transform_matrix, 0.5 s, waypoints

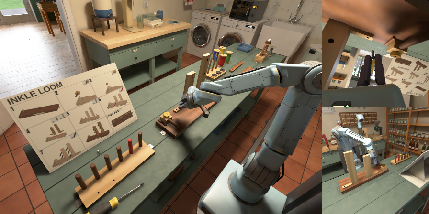R 468 65 104, 63 -2 -78, -41 84 -35, 9. Camera 140 576 601, 51 -57 -65, -72 -70 5
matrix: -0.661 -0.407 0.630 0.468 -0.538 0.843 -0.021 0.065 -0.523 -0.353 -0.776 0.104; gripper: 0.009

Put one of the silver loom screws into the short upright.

matrix: -0.778 -0.035 0.627 0.497 -0.059 0.998 -0.017 0.044 -0.625 -0.050 -0.779 0.083; gripper: 0.000
